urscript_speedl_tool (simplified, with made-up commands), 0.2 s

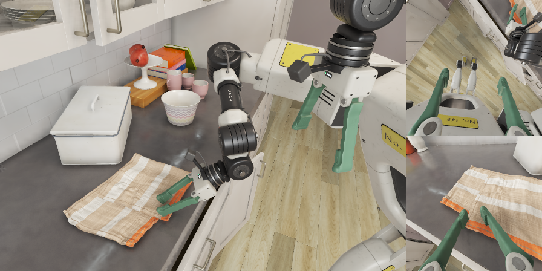R -81 608 559, -81 57 -12, -15 0 99, 32. L 240 287 434, 4 100 1, -24 -1 97, 124. Camera 643, 3 55 84, 100 -6 0

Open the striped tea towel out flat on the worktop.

right: speedl(in_tool([-0.050, 0.003, 0.039, 0.00, 0.00, 0.00]), a=5)
right: rq_move(189)
left: speedl(in_tool([0.000, 0.001, 0.000, 0.00, 0.00, 0.00]), a=5)
left: rq_move(0)
